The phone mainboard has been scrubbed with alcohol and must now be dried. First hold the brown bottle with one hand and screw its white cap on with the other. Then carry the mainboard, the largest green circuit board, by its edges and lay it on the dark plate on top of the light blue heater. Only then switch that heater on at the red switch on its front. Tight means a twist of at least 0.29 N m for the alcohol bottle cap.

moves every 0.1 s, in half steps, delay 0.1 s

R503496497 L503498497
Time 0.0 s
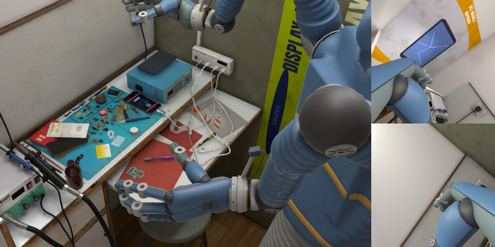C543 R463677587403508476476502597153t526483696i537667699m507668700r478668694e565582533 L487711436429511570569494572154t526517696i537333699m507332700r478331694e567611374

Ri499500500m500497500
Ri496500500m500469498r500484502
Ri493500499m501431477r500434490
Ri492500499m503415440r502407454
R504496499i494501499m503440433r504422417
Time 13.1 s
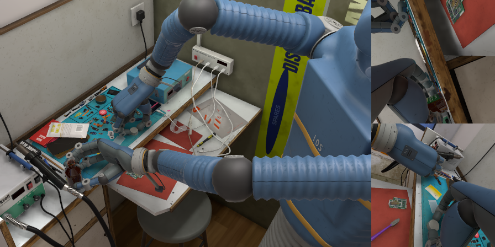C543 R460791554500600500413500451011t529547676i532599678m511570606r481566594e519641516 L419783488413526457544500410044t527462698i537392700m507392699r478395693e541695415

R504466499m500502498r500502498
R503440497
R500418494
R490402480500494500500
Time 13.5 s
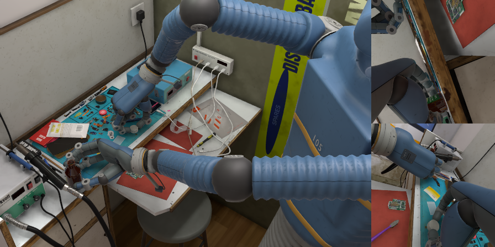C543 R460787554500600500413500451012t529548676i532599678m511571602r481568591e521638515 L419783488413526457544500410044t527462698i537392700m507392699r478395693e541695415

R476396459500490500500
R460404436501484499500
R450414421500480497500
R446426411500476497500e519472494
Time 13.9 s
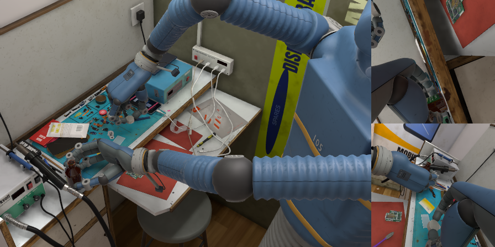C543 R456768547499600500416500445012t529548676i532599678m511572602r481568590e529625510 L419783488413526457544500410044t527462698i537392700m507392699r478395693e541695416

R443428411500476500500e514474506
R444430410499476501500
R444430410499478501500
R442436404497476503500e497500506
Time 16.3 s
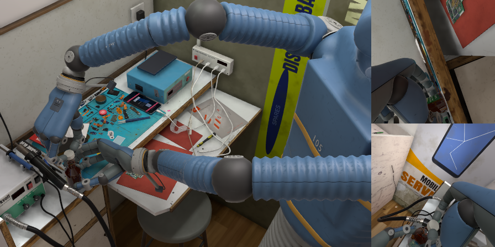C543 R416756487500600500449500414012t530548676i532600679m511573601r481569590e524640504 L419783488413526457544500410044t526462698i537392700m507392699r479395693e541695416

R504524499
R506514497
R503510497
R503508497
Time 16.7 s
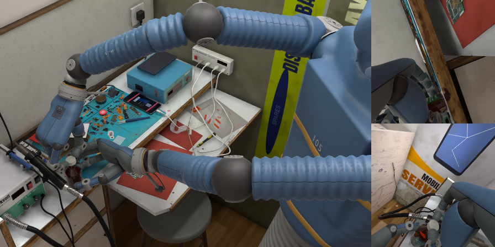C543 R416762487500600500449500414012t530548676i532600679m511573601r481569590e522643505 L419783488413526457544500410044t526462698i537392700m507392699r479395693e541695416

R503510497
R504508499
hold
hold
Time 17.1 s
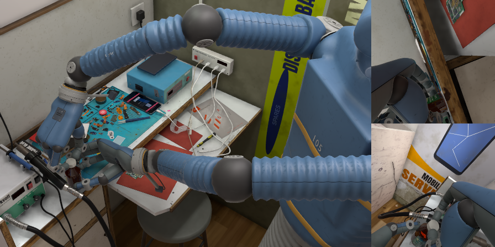C543 R416764487500600500449500414012t530548676i532599678m511573601r481569590e522645505 L419783488413526457544500410044t527462698i537392700m507392699r479395693e541695416

Rt501504499i501496499m500500501r500500501
Rt500498500i500502500m500500503r500499502
Rt499495500i500505500m500499504r500499504
Rt495497500i505504500m500499504r500499504
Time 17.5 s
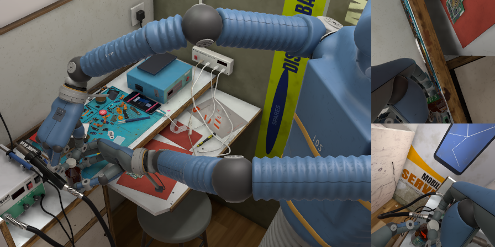C543 R416765487500600500449500414014t529546676i532601678m511572603r481569591e522645505 L419783488413526457544500410044t526462698i537392700m507392699r479395693e541695416

Rt488501500i512500500m500500504r500499503
Rt483506500i517494500m500500503r500499503
Rt483509500i514491500m500500503
Rt491509500i507492500r500500502
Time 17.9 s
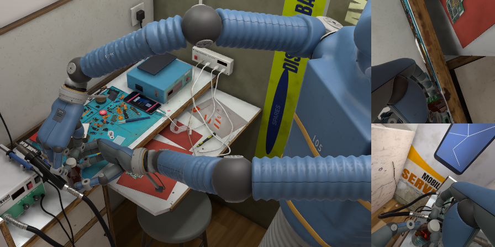C543 R416765487500600500449500414014t517546676i544601679m511572607r481567595e522645505 L419783488413526457544500410044t526462698i537392700m507392699r479395693e541695416

Rt500508499i500493499m500500502
Rt505508499i496493498r500500502
Rt506505499i495494498
Rt506503500i496496499m500500501
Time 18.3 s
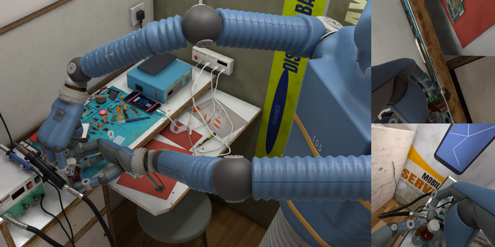C543 R416765487500600500449500414000t510556676i550592678m511572610r481567597e522645505 L419783488413526457544500410044t526462698i537392700m507392699r479395693e541695416

Rt507502499i496497498
Rt508501499i494498498m500500501 Li499521494m501508498
Rt510501499i493499498
Rt511501498i492499498r500500501
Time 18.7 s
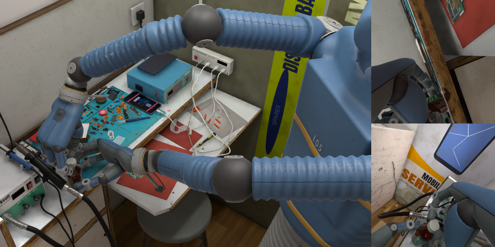C543 R416765487500600500449500414004t514553677i546594679m511572611r481567598e522645505 L419783488413526457544500410044t526462698i536392700m507392699r479395693e541695416

Rt512502498i492498498
Rt511503498i492497498m500500501
Rt510504498i494496498
Rt506500499i496501499
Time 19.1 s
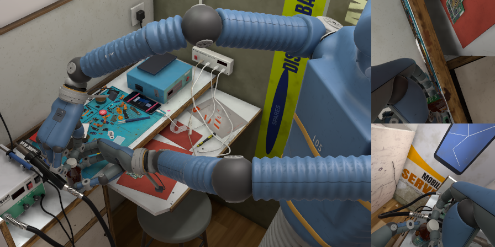C543 R416765487500600500449500414011t526548677i535599679m511572611r481567599e522645505 L419783488413526457544500410044t527462698i536392700m507392699r479395693e541695416

Rt503498499i498503499
Rt501496499i499505499
Rt498497499i502503500
Rt491500500i509500500
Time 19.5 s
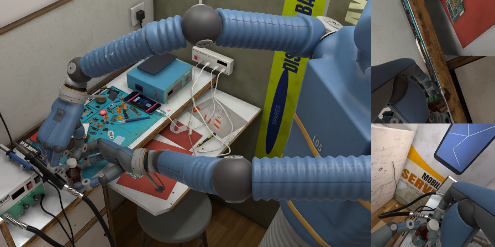C543 R416765487500600500449500414016t529545676i532602678m511572612r481567599e522645505 L419783488413526457544500410044t527462698i536392700m507392700r478395693e541695415

Rt484505500i516495500
Rt482509500i517492500
Rt488509500i510492500
Rt496508500i502493500
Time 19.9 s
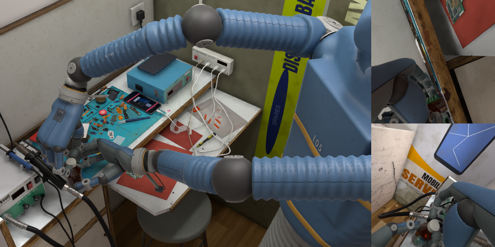C543 R416765487500600500449500414008t511550676i550597678m511572612r481567599e522645505 L419783488413526457544500410044t527462698i536392700m507392700r478395693e541695416

Rt503507500i496493499
Rt506507499i495493498
Rt506504499
Rt506502499i496497498
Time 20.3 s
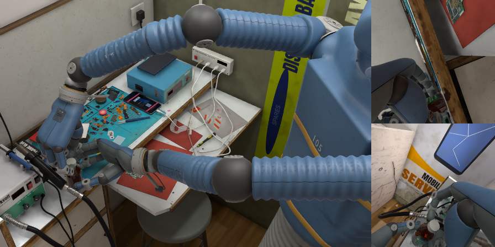C543 R416765487500600500449500414000t510556676i549592679m511572612r481567599e522645505 L419783488413526457544500410044t527462698i536392700m507392700r478395693e541695416

Rt508501499i495498498
Rt509501499i493499498
Rt510501499i492499498
Rt511501498i491498498
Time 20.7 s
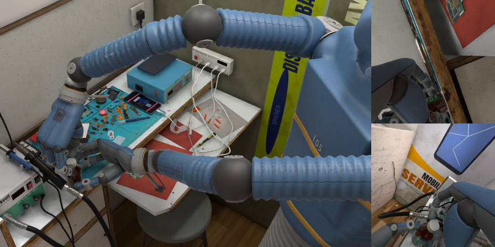C543 R416765487500600500449500414006t516552677i544596679m511572612r481567599e522645505 L419783488413526457544500410044t527462698i536392700m507392700r478395693e541695416

Rt511502498i492497498
Rt510504498i493497498
R504496499t509505498
Rt504499499i497502499
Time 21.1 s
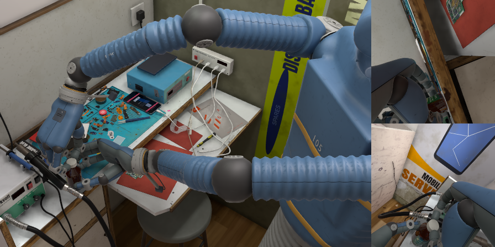C543 R416765487500600500449500414012t525548677i534599679m511572612r481567599e522645505 L419783488413526457544500410044t527462698i536392700m507392700r478395693e541695416

Rt502496499i500504499
Rt500496499i501504499
Rt494498500i506502500
Rt486503500i513498500
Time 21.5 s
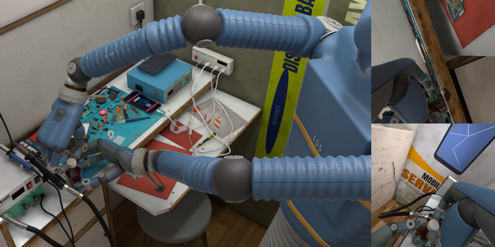C543 R416765487500600500449500414018t529544676i533603678m511572612r481567599e522645505 L419783488413526457544500410044t527462698i536392700m507392700r478395693e541695416

Rt482508500i517493500
Rt485509500i513492500
Rt493508500i505492500
Rt501508499i499493499
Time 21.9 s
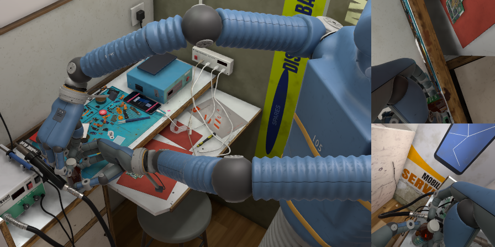C543 R416765487500600500449500414008t511550676i550597678m511572612r481567599e522645505 L419783488413526457544500410044t527462698i536392700m507392700r478395693e541695416

Rt506508499i496492498
Rt506505500i496495499
Rt506503500i496496499
Rt507501499i495497498
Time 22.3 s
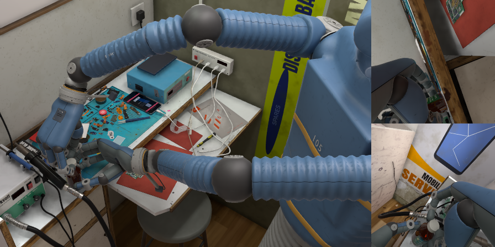C543 R416765487500600500449500414000t511557676i550592678m511572612r481567599e522645505 L419783488413526457544500410044t527462698i536392700m507392700r478395693e541695416

R504498499t508500499i493498498
Rt510500498i492499497
Rt511501498i492499497
Rt512502498i492498498
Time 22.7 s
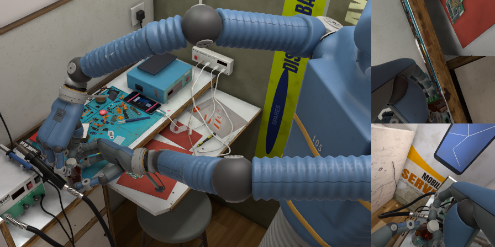C543 R416765487500600500449500414006t516552677i544596679m511572612r481567599e522645505 L419783488413526457544500410044t527462698i536392700m507392700r478395693e541695416

Rt511503498i493497498
Rt509504498i494496498
Rt505500500i496501500
Rt502497500i498504500
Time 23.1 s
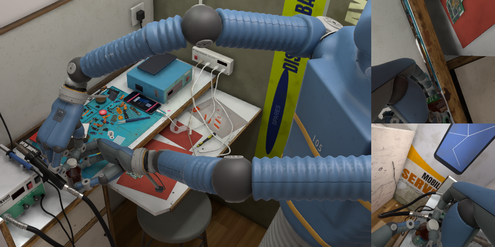C543 R416765487500600500449500414012t527547676i534599678m511572612r481567599e522645505 L419783488413526457544500410044t527462698i536392700m507393700r479395693e541695416

Rt501496499i500505500
Rt497497499i504503500
Rt489501500i510499500
Rt483506500i516494500
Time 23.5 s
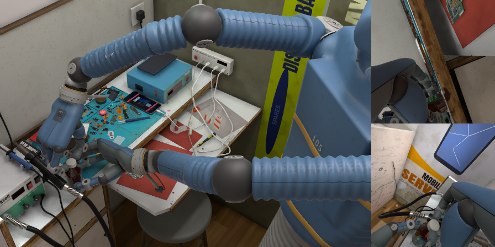C543 R416765487500600500449500414018t527544676i534604679m511572612r481567599e522645505 L419783488413526457544500410044t527462698i536392700m507392700r478395693e541695416

Rt483509500i515491500
Rt490509500i509492500
Rt498508500i501493499
Rt504508499i496493498
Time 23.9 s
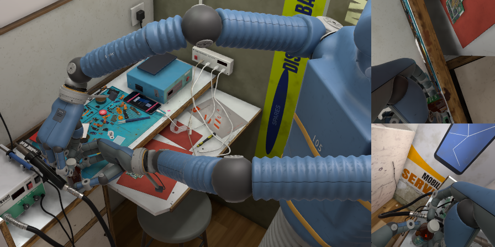C543 R416765487500600500449500414005t509552676i551595679m511572612r481567599e522645505 L419783488413526457544500410044t527462698i536392700m507392700r478395693e541695416

Rt506507499i496493498
Rt506503500i496496499
Rt507502499i496497498
Rt508501499i494498498
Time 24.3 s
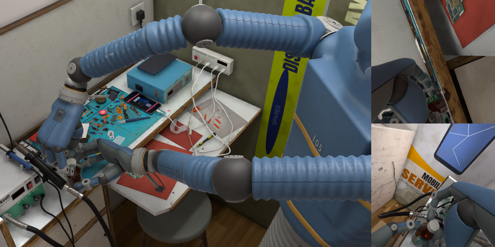C543 R416765487500600500449500414000t511557676i549592679m511572612r481567599e522645505 L419783488413526457544500410044t527462698i536392700m507392700r478395693e541695416

Rt509500499i493499498
Rt511500498i492499497
Rt512501498i492498498
Rt511503498i492497498
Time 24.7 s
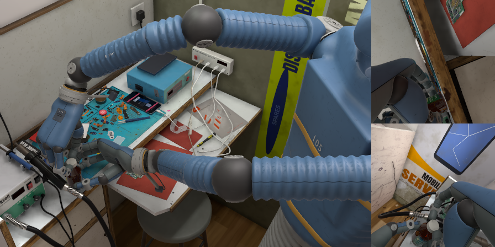C543 R416765487500600500449500414008t519550677i541597679m511572612r481567599e522645505 L419783488413526457544500410044t527462698i536392700m507392700r478395693e541695416

Rt510504498i493496498 L503496497
hold
Rt503499499i498502499
Rt501496499i499505500
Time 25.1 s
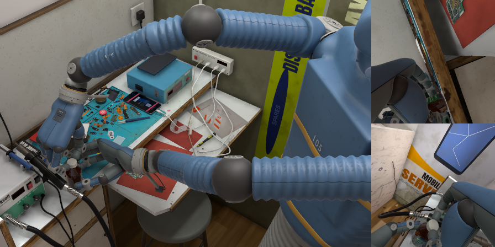C543 R416765487500600500449500414012t529547677i532599679m511572612r481567599e522645505 L419783488413526457544500410044t527462698i536392700m507392700r478395693e541695415

Rt499496500i501505500
R503496497t493499500i508502500
Rt485504500i514497500
Rt482509500i517492500
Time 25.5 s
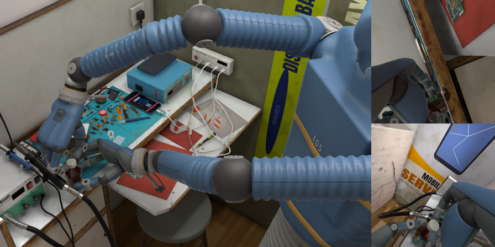C543 R416765487500600500449500414018t527543676i535604679m511572612r481567599e522645505 L419783488413526457544500410044t527462698i536392700m507392700r478395693e541695416

Rt486509500i511491500
Rt495508500i504492500
Rt503507499i498493499
Rt506507499i496493498
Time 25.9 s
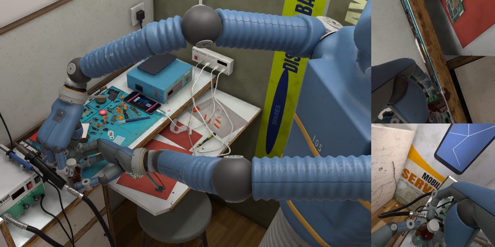C543 R416765487500600500449500414004t508553676i551594679m511572612r481567599e522645505 L419783488413526457544500410044t527462698i536392700m507392700r478395693e541695416

R504496499t506504499i496495498
Ri496496498
Rt507501499i495497498
Rt508500499i493499498
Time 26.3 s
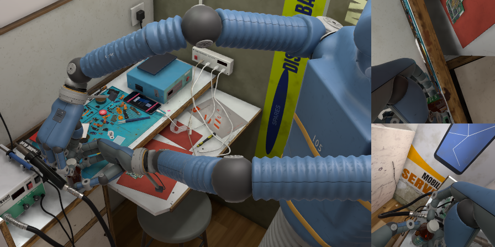C543 R416765487500600500449500414000t512556676i549592679m511572612r481567599e522645505 L419783488413526457544500410044t527462698i536392700m507392700r478395693e541695416

Rt511500499i492499498
Rt512501498i492499497
Rt512502498i492498497
Rt512503498i493497498
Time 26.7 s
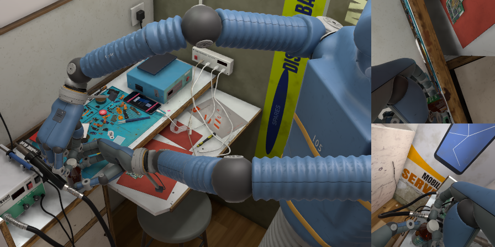C543 R416766487500600500450500414008t518550677i541597679m511572612r481567599e522645505 L419783488413526457544500410044t527462698i536392700m507392700r478395693e541695415

Rt511504498i494496498
Rt508504499i497497499
Rt506500500i498501500
Rt505496500i499505500
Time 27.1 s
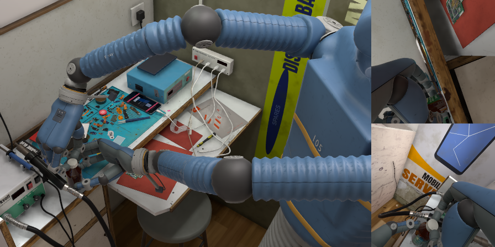C543 R416766487500600500450500413010t524548676i533598678m511572612r481567599e521646505 L419783488413526458544500410044t527462698i536393700m507393699r479396693e540695415

Rt505495500i500506500
Ri500504500 Lt499466490i501520494m500506498r499502500
hold
hold
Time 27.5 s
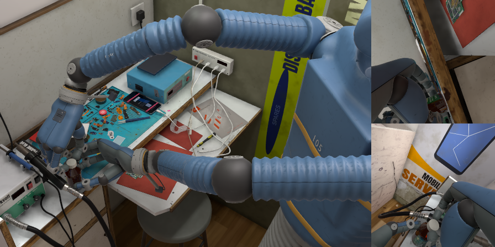C543 R416766487500600500450500414018t529544676i532604678m511572612r481567599e522645505 L419783488413526457544500410044t526462698i536393700m507393700r478395693e541695415

Lt501467491m500508497r501505499
Ri500501500m500500502r500500501
Rt500501500i499502500m500498507r500498506
Rm500499507r500498507
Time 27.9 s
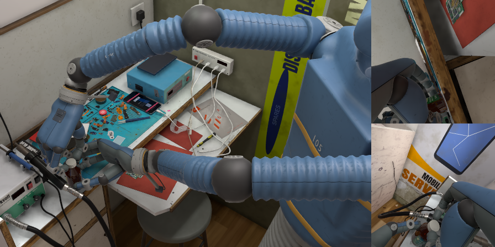C543 R416765487500600500449500414019t529543676i532604678m511572612r481567599e522645505 L419783488413526457544500410044t526462698i537393700m507392699r478395694e541695416

R504496499m500499505r500498506
R506498500r500499502
R507500502t500505500i500496500
Ri500495500
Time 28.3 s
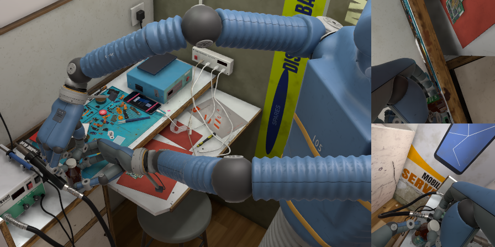C543 R416766487500600500449500414018t529544676i531606678m511570619r481565607e522645505 L419783488413526457544500410044t526462698i537393700m507392699r478395694e541695416

R504500502i501495500
Rt500498500i500499500
Rt501505497i501494497m500500498r500500498
R504496499t501513495i502486494m500499495r500500495
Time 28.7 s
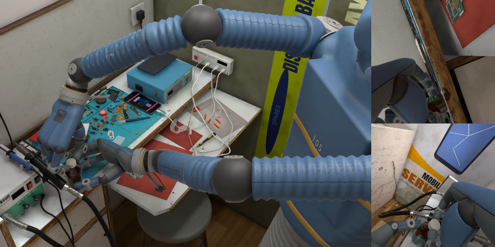C543 R417766487500600500449500414013t530547676i532602678m511570619r481564606e522645505 L419783488413526457544500410044t526462698i537393700m507392699r478395694e541695416

R504496499500502500500t502519493i503481492m500499495
R504494499500514500500m500500495r500500495
R504494499500528500500t502519493i503481492m500500495r500500495
R504494499501536501500m500500495r500501495e511494479
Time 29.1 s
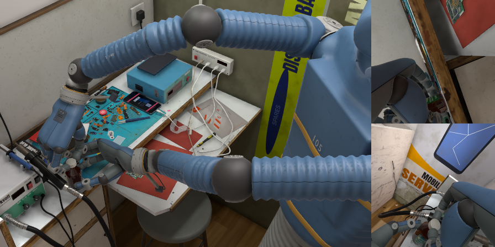C543 R417766488500600500448500415009t530549675i532600677m511569614r481565601e522645505 L419783488413526457544500410044t526462698i537393700m507392699r478395694e541695416

R504494499501538501500m500500495r500501496e513486485
R504494502501536501500m500500495r500501496e507484499
R504496502500534500500t506519493m500500495r500501496e503486506
R503496503500530500500m500501496r500501496e501492507 Lt503466491i499519495r500506498
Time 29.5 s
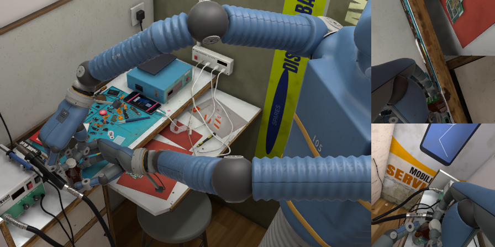C543 R417766488500600500428500430009t525550675i532599677m511569606r481566594e526638501 L419783488413526458544500410044t525462698i537393699m507392699r478394694e540695415

R504496502500526500500e500498503
R503494500501522501500t509519493m500502497r500502498e497502503
R506496500501516501500
R503494500e491512505
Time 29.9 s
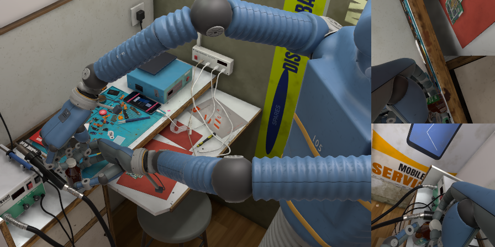C543 R417766488500600500420500440009t524549675i532599677m511571603r481567591e527634502 L419783489413526458543499410044t525463698i537394699m507392699r478395694e540695415

R504496502500506500500e490518504
Re489522502
hold
hold
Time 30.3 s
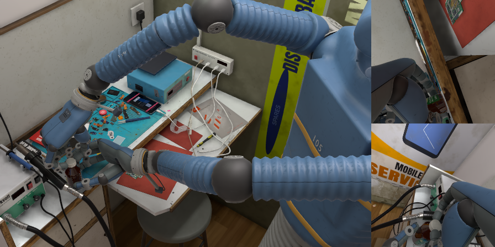C543 R417766488500600500418500443010t524549675i532599677m511572601r481568590e528633502 L419783489413526459543499410044t525463698i537394699m507392699r478395694e540695415

Rt506510497i502491497
Rt500500499i500499500
Rt500499500i500501500 Lt505465490m501507498r500505499
Rt501498500i499503500
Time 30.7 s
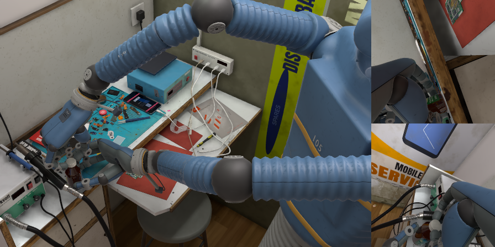C543 R417766488500600500418500443011t523548675i533599678m511572601r481568590e528633502 L419783488413526458543499410044t525463698i537393699m507392699r478395694e540695415

Rt502497500i499504499
Rt503494502i499506500m500499505r500499504
Rt504496500i499506500m500498511r500498508
Rt504498500i499504501m500497512r500498508
